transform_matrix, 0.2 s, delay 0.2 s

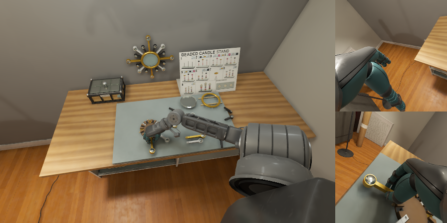R 406 -362 45, 12 18 -98, 86 47 19, 6, tips 15 35 124, 24 56 126, 7 56 125, -10 42 56. L 548 119 442, 0 0 -100, -100 0 0, 96, tips 15 12 123, 21 -106 124, 4 -106 125, -13 -107 122. Base. Head -68 54. Camera 188 -68 814, 22 -55 -81, -93 -38 0
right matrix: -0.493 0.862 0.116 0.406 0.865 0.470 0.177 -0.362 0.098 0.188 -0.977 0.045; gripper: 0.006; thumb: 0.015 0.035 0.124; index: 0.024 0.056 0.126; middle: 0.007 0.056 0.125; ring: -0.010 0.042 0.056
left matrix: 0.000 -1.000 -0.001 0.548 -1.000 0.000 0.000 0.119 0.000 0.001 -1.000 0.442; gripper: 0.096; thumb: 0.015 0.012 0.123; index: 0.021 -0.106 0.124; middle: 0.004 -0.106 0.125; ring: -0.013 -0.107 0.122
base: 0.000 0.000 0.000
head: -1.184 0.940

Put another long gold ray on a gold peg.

right matrix: -0.490 0.867 0.092 0.404 0.867 0.475 0.150 -0.363 0.086 0.153 -0.984 0.039; gripper: 0.000; thumb: 0.016 0.043 0.122; index: 0.022 0.052 0.124; middle: 0.006 0.053 0.123
left matrix: 0.000 -1.000 0.000 0.548 -1.000 0.000 0.000 0.119 0.000 0.000 -1.000 0.442
